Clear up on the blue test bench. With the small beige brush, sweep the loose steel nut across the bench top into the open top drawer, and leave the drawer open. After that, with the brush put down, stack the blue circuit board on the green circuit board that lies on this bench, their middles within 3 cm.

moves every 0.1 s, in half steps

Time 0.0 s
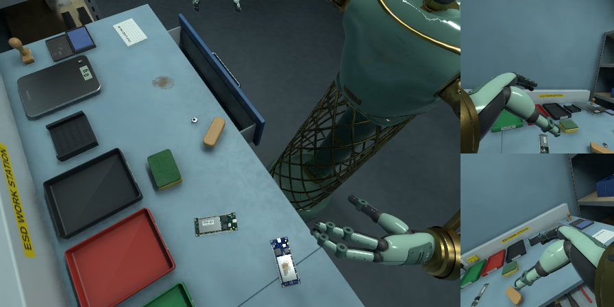C565 R496599392489536407401502512080t513490603i518589604m503590605e571607449 L543593268435543563576540551081t513510603i518411604m503411605e614546276

R503500499t500501500i500499500m500499500 L503500499
R493506496506502499500
R479514488516504498500i500498501
R460524473526506498500t500501501m500498500
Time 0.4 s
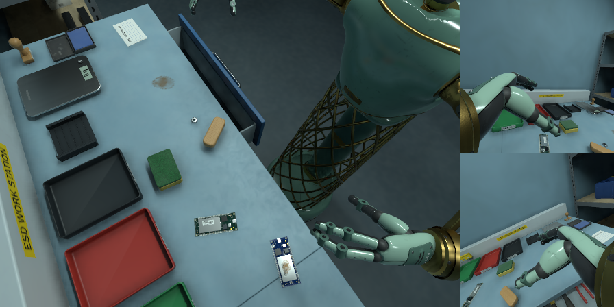C565 R493602390488544411401502514080t513491603i518588605m503589605e569605450 L543593268435543563576540551081t513510603i518411604m503411605e614546276

R444532458536510497500t500503501i500498501m500496500
R444536441538510497500
R452534424536512497500t500501500i500499500m500499500
R467530413534512499500t500503501i500499500m500499500
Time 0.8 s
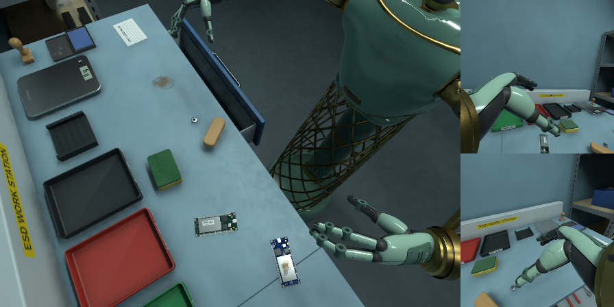C565 R481611377484567427402500522080t513493604i518585606m503586605e548593448 L543593268435543563576540551081t513510603i518411604m503411605e614546276

R484528405533512501500t500512503i500493502m500496501
R502528403532512502500t500503500i500499499m500497500
R520528405532512502500t500501500i500501499m500497500
R538532410533512501500t500498498i500503498m500498499
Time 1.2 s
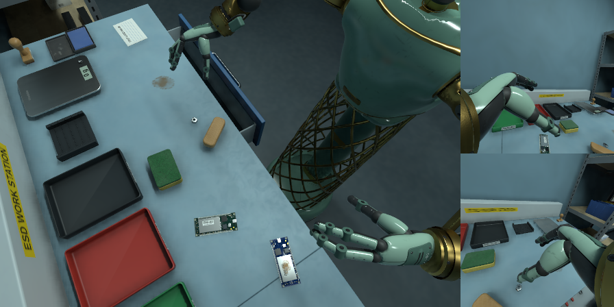C565 R481618356478583448405493530070t513498605i518580607m503582605e524582431 L543593268435543563576540551081t513510603i518411604m503411605e614545276

R556536420535514502500t500500499i500503498m500497500
R567542439538514501500t500502499i500503498m500497500
R574550461540516501500t500501500i500505498m500499500
R557556468538514504500t500509501i500501500m500497500
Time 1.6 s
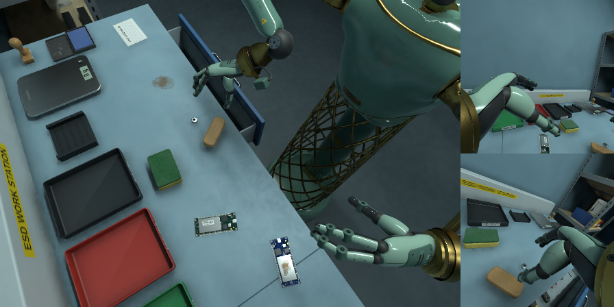C565 R495628345472593477409482537067t513499604i517580607m503579605e512576400 L543593268435543563576540551081t513510603i518411604m503411605e615545276

R526564465531510504500t500502500i500504498m500498500
R506562473519508501500t500502500i500499499m500499500
R498550489507502500500t500512500i500497501m500495500
R497530501t500498500i500504498m500499500
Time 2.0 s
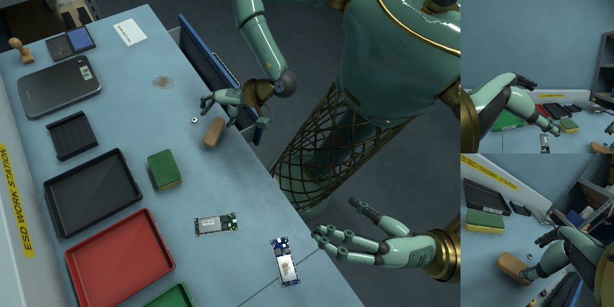C565 R496640340470595490411475539060t513504605i517577607m504577605e512582382 L543593267435543563576540551081t513510603i518411604m503411605e615545276

R499512504500500500500t500499500i500501499
R502502504t500493499i501501498m500502500
Ri500498499
hold
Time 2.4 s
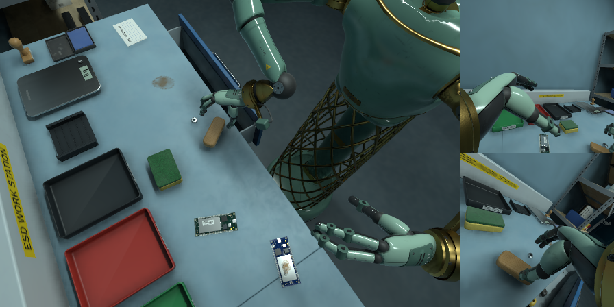C565 R496641340470595490411475539062t513502604i518578606m504577605e512583382 L543593268435543563576541551081t513510603i518411604m503411605e615545276

L501500503
hold
R501500506
hold
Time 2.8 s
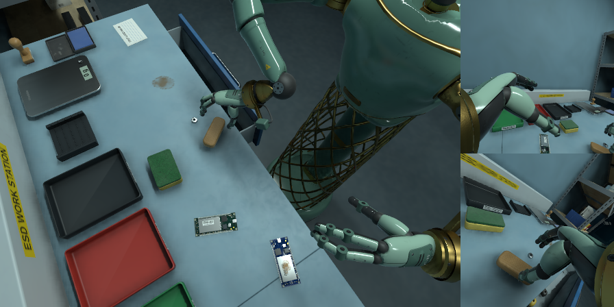C565 R496641340470595490411475538063t513501604i517578605m504577605e512583382 L543593268435543563576540551081t513510603i518411604m503411605e615545276

hold
hold
R498502506493496496500i500499500e494508523
R496506509485494490500t500502500i500498500m500498500
R493522510482494488500t500506500
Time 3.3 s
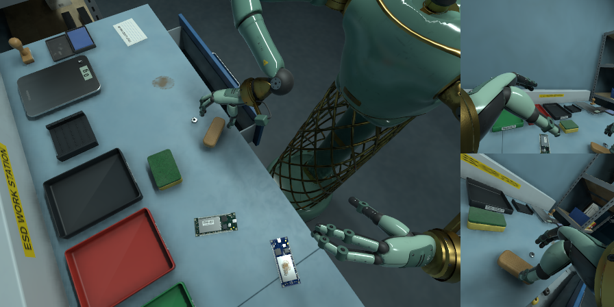C565 R496642341473595485409481538062t513502604i517577605m504577605e511584387 L543593268435543563576540551081t513510603i518411604m503411605e615545276

R493540507483494489500t500502500i500498500
R493548503490496493500
R495546497495498497500m500499500
R498542496
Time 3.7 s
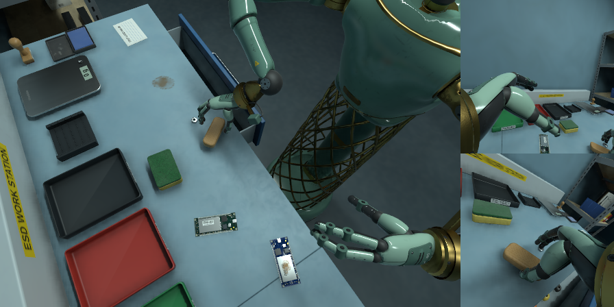C565 R494650341479595476407489536058t513504604i517575605m504575605e511588390 L543593268435543563576540551081t513510603i518411604m503411605e615545276

R498534499
R500518500
hold
hold
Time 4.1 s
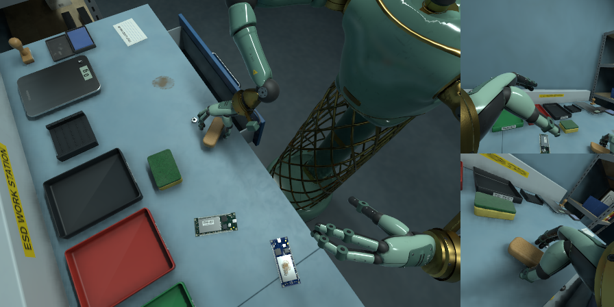C565 R494656340480595476407489536058t513504604i517575605m504575605e511591388 L543593268435543563576540551081t513510603i518411604m503411605e615545276

Rt500505500i500496500m500496500
Rt500506500i500495500m500495500
Rm500495500
Rt500505500i501495500m500495500
Rt500505500i501495500m500495500
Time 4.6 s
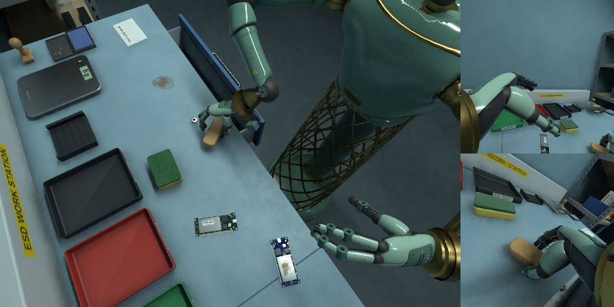C565 R494656340480595476407489536048t513509604i517571605m504570605e511591389 L543593268435543563576540551081t513510603i518411604m503411605e615545276

Ri500495500m500495500
Rt500504500i500495500m500495500
Rt500504500i500495500m500495500
Rt500504500i500495500m500495500
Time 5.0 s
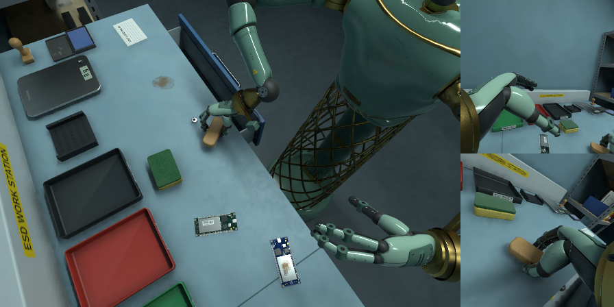C565 R494656340480595476407489536037t513514604i518564605m504563605e511591389 L543593268435543563576540551081t513510603i518411604m503411605e615545276

Rt500504500i500495500m500495500
Rt500499500i500497500m500497500
Rt500505499i500497499m500499499
Rt501512498i500493499m500497499
Rt501518496i499491497m500496498
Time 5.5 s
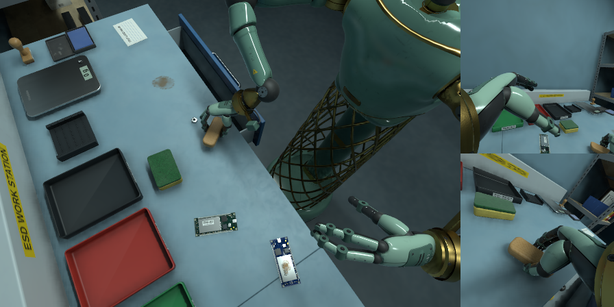C565 R494656340480595476407489536032t513515604i518561605m504561605e511591389 L543593268435543563576540551081t513510603i518411604m503411605e615545276

Ri499491498
Rt501517497i499489498m500494499
Rt501516497i500489498m500494499
hold
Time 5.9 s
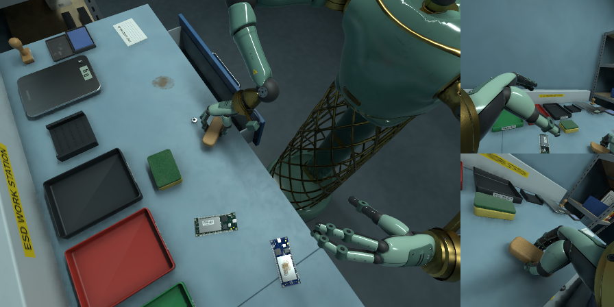C565 R494656340480595476407489536031t513517604i517561605m503561605e511591389 L543593268435543563576540551081t513510603i518411604m503411605e615545276

hold
R494480506500494500500
R484460509503486499500
R467462517504472498500
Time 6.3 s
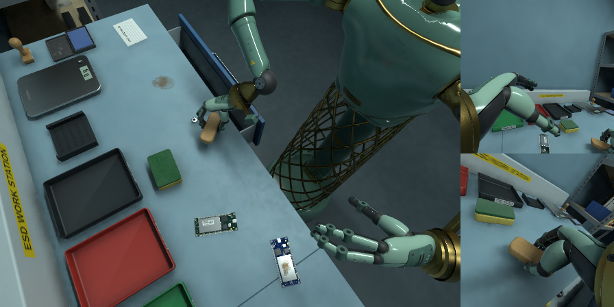C565 R491651341482595476405489528031t513517604i518560605m503560605e511587392 L543593268435543563576540551081t513510603i518411604m503411605e615545276

R453472524504456498500
R446484527501448498500
R443494527501448498500
R442500526500448500500
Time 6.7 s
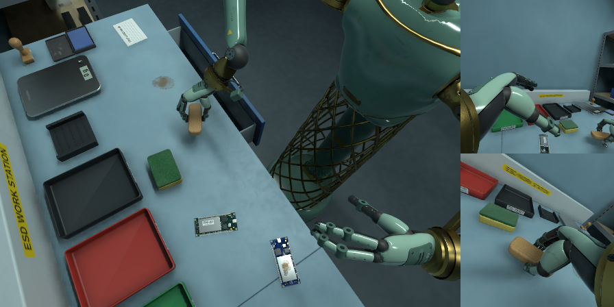C565 R479648346494596473401491490031t513517604i518560605m503560605e512582408 L543593268435543563576541551081t513510603i518411604m503411605e615545276

R443502524497446501500
R446506524497448501500
R451510523496454499500
R464516514494466501500
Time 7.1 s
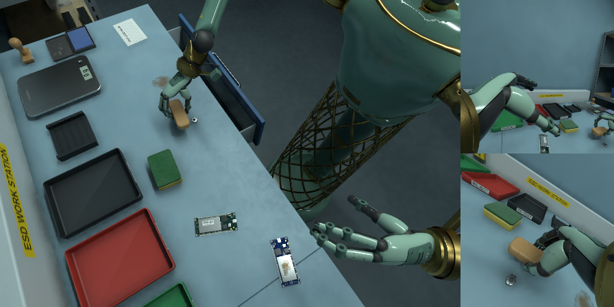C565 R469650351505595471410492458031t513517604i518560605m503560605e514580412 L543593268435543563576540551081t513510603i518411604m503411605e615545276

R478518507495480504500
R493514503499490502500
hold
R504500501
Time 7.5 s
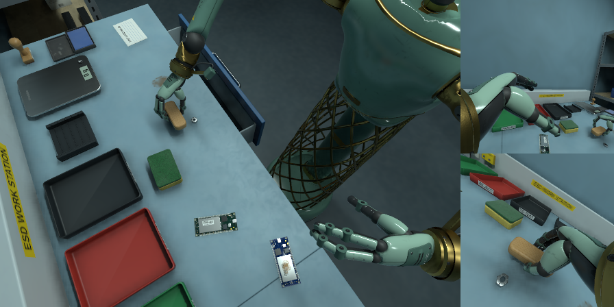C565 R465653351507595469414490449031t513517604i518560605m503560605e512579407 L543593268435543563576540551081t513510603i518411604m503411605e615545276

hold
R506502502
R514512504
R522522510
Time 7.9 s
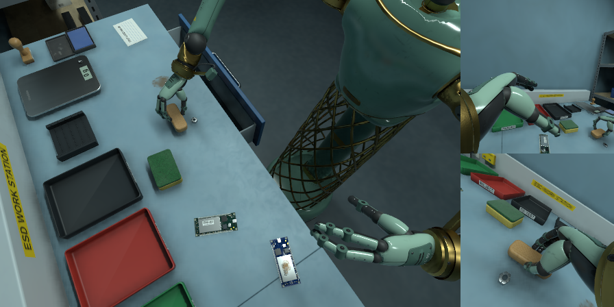C565 R467653351506595469414489450027t513520604i518558605m503562606e513581409 L543593268435543563576540551081t513510603i518411604m503411605e615545276

R534520521t501516497i500490498m500492498
R545522530
R547522534
R546522536
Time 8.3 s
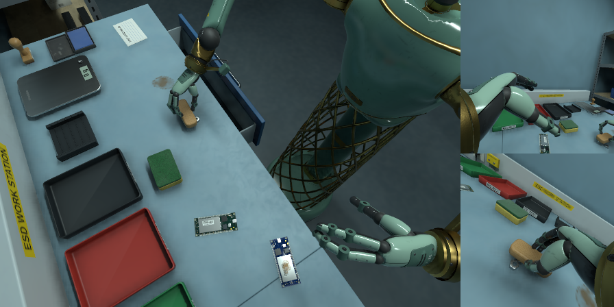C565 R475653356505595468414487450027t514522604i519560605m503563606e516586420 L544593268435543563576540551081t513510603i518411604m503411605e614546276

R549520535504500498500
R553520533
R551520532
R550520533503500495500
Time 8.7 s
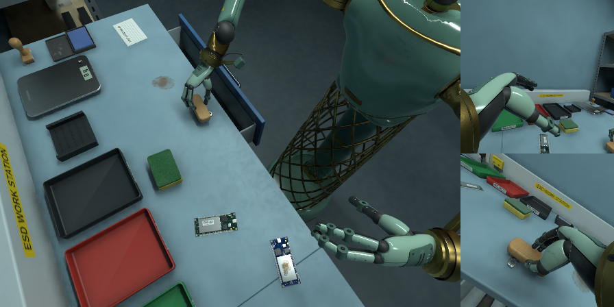C565 R484653362503595468414486450027t514522604i519561605m503564606e523589431 L544593268435543563576540551081t513510603i518411604m503411605e614546276

R552520534
R551520532
R546520528
R538520526
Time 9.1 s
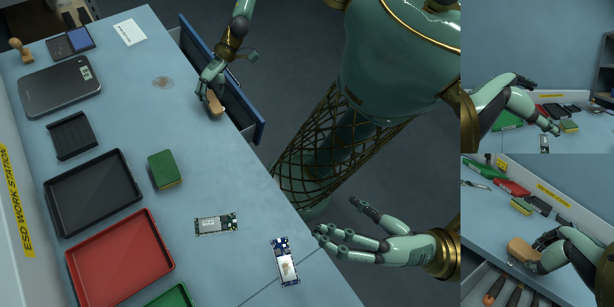C565 R493653367503595468414486450027t514522604i519561605m503564606e530590438 L544593268435543563576540551081t513510603i518411604m503411605e614546276

R525520519
hold
hold
hold
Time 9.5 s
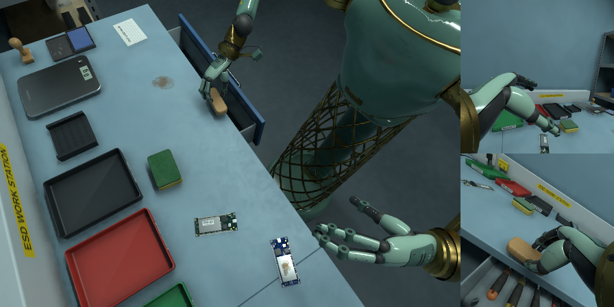C565 R495653369504595468414486450027t514522604i519561605m503564606e532590440 L544593268435543563576541551081t513510603i518411604m503411605e614546276

hold
hold
hold
R502510504t500509497i499491498m500492498
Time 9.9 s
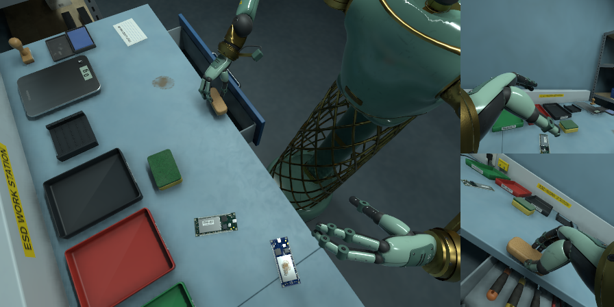C565 R495653369504595468414487450027t514522604i519561605m503564606e532590440 L544593268435543563576540551081t513510603i518411604m503411605e614546276

R502500501t500503499i499497499m500497499
R502500501t500499500i500501500m500501500
R503500502t500499500i500503500m500503500
Rt500498500i500505500m500504500
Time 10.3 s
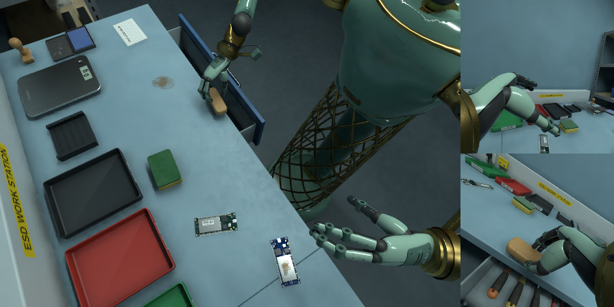C565 R495653369506595469414489450030t514520604i519561605m503566606e532590440 L543593268435543563576540551081t513510603i518411604m503411605e614546276

Rt500496500i500506500m500504500
Rt499490500i500511500m500507499
Rt499490500i499510500m500504499
Ri499504500m501501499
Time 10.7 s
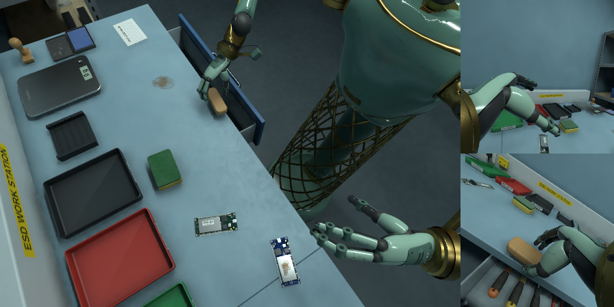C565 R495653369506595470414489450045t514513604i519571605m503571606e532590440 L543593268435543563576540551081t513510603i518411604m503411605e614546276

Rt499496500i499499500
hold
R503500499
R501506496500508500500
R498510492500516500500
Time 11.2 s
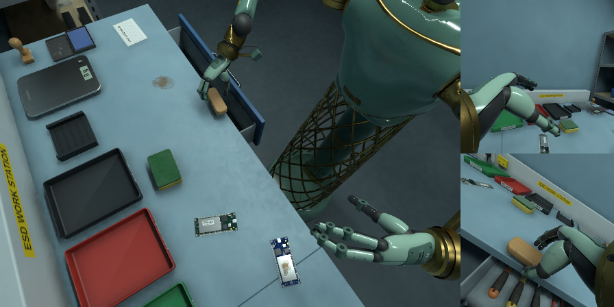C565 R495653368506595469414489451048t513509604i518570605m504570605e531590439 L543593268435543563576540551081t513510603i518411604m503411605e614545276

R498512492500514500500
R502514494500510500500
R504510498
hold
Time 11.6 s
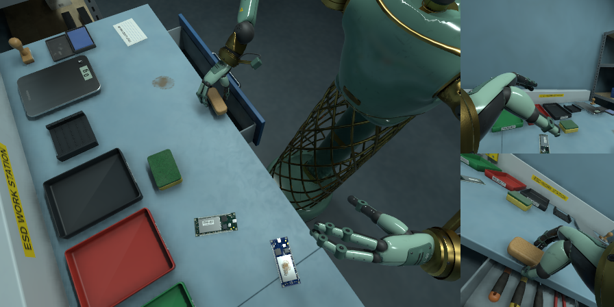C565 R495656367503595469409490459048t513509604i518570605m504570605e529590437 L543593268435543563576540551081t513510603i518411604m503411605e614545276

hold
Rt500505500i500495500m500496500
Rt500506500m500495500
Ri500495500m500495500
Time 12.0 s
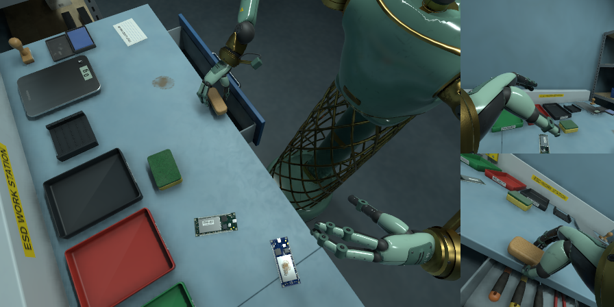C565 R495656367503595469409489459042t513512604i518567605m504568605e529590437 L543593268435543563576540551081t513510603i518411604m503411605e614545276

Rt500504500i500495500m500495500
Rt500504500i500495500m500495500
R502500501i500495500m500495500
Rt500504500i500495500m500495500
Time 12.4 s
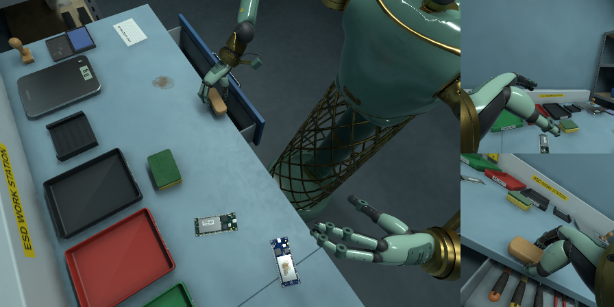C565 R495656367503595469409489459034t513515604i518562605m504562605e529590437 L543593268435543563576540551081t513510603i518411604m503411605e614545276

Rt500502500i500499500m500499500
Rt500508499i500496499m500498499
Rt501515497i500492498m500497498
Rt501517496i499490497m500495498
Rt501517497i499489498m500494499
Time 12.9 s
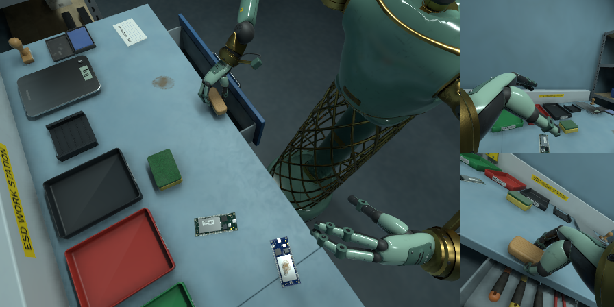C565 R495656367503595469409489459031t513517604i518561605m504561605e529590437 L543593268435543563576540551081t513510603i518411604m503411605e614545276

hold
Rm500494499
Rt501516496
hold
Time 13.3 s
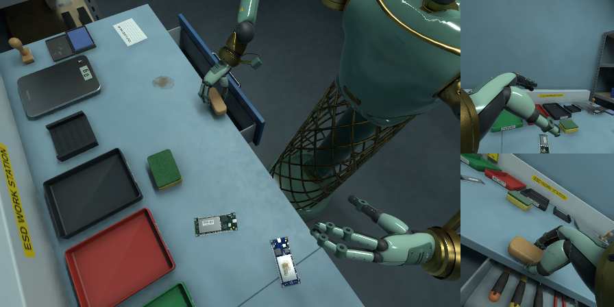C565 R495656367503595469409489459031t513517605i517561605m504561605e529590437 L543593268435543563576540551081t513510603i518411604m503411605e614545276

hold
R503500499
Re501506498
hold
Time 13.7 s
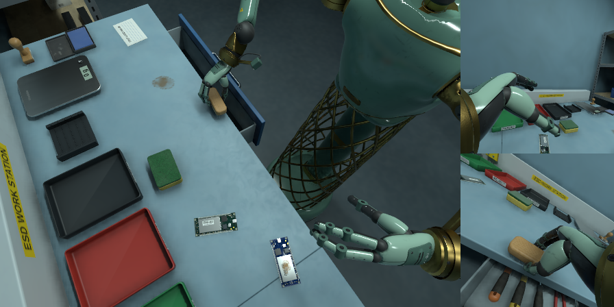C565 R495656367503595469409490459031t513517604i517561605m504561605e529591437 L543593268435543563576540551081t513510603i518411604m503411605e614546276

hold
R503500499
hold
R502490497500502500500
